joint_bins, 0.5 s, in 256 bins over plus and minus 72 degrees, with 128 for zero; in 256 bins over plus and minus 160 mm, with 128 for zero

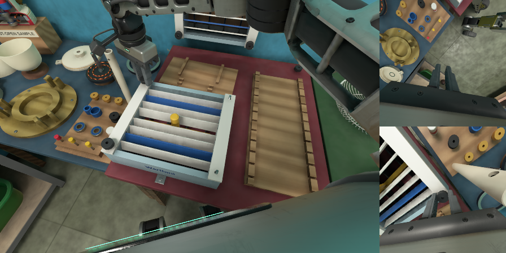R joints 94 -1 -107 56 -76 78 -73, 524 27 88, 0 0 -100, 79 61 0, 26. L joints 112 77 -84 114 -73 113 -49, 340 349 277, 0 0 -100, -100 0 0, 13. Torso joints 360. Base. Head -13 57. Camera 108 -16 439, 52 -12 -84, -23 -97 0

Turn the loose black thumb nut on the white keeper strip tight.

130 127 124 128 133 126 227 1 128 128 128 128 128 128 128 29 128 128 128 128 128 128
